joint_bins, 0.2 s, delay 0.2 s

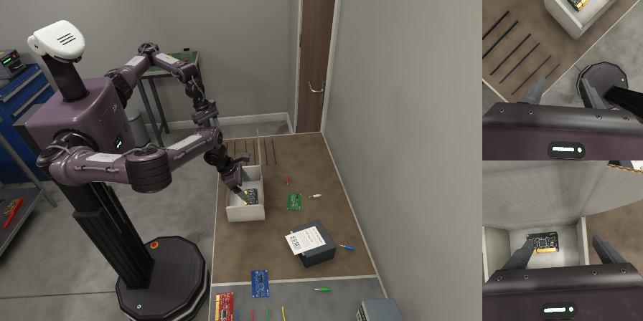R joints 101 23 -114 98 -61 -20 -16, 564 -70 135, 46 0 -89, -1 -100 0, 102. L joints 108 79 -110 129 -64 1 -89, 421 237 188, 25 -29 -93, -76 -65 0, 60. Torso joints 814. Base. Camera 605 -809 929, -5 75 -66, 100 -1 -9

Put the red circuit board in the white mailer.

134 158 116 146 140 124 111 243 128 128 128 128 128 128 128 139 129 128 128 128
